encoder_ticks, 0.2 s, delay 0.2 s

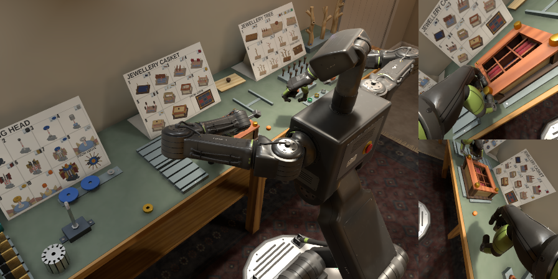R joints 92 89 -100 126 94 -46 -16, 371 -286 128, 2 0 -100, 66 75 1, 16, tips 17 25 107, 17 69 108, 7 43 74, -10 40 66, -22 39 60. L joints 91 37 -110 127 40 -75 97, 419 89 79, 0 0 -100, -100 9 0, 14, tips 18 -27 106, 17 -67 107, 7 -44 74, -10 -40 66, -21 -39 59. Torso joints 399. Base. Camera -391 886 1125, 56 -50 -67, -67 -74 -1
3095,3059,906,3483,3114,1522,1870,16,17,25,107,17,69,108,7,43,74,-10,40,66,-22,39,60,3084,2468,796,3497,2506,1189,3151,14,18,-27,106,17,-67,107,7,-44,74,-10,-40,66,-21,-39,59,399,0,0,2048

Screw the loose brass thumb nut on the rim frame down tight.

3095,3060,905,3484,3113,1523,1871,16,17,25,107,17,69,108,7,43,74,-10,40,65,-21,39,60,3061,2279,835,3370,2701,859,3636,14,18,-27,107,17,-67,107,7,-44,73,-10,-41,66,-22,-39,59,399,0,0,2048
